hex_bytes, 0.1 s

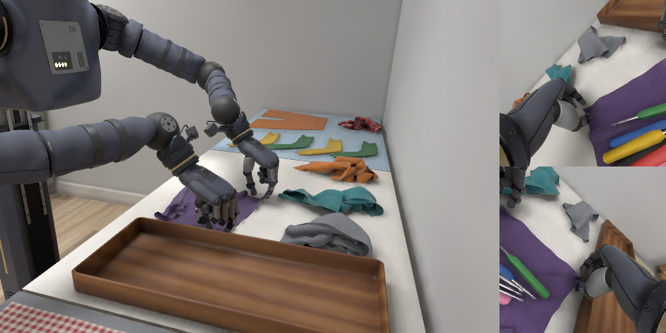R -52 372 659, 3 100 -1, 96 -3 -27, 12, tips 15 28 124, 16 66 125, 6 44 74, -10 40 66, -21 39 59. L 41 375 847, 3 100 -2, -90 4 43, 10, tips 15 -29 124, 15 -65 125, 6 -43 73, -10 -40 65, -22 -39 59. Base. Camera 401, 1 34 94, 100 -4 0

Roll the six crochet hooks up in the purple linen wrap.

7FD7FB82D800800800E177FA7E180A7F482A80E8017F98157FA7FB8117F97FA8118057FA81F800800800D9F800800800800800800800800800800800800800800800800800800
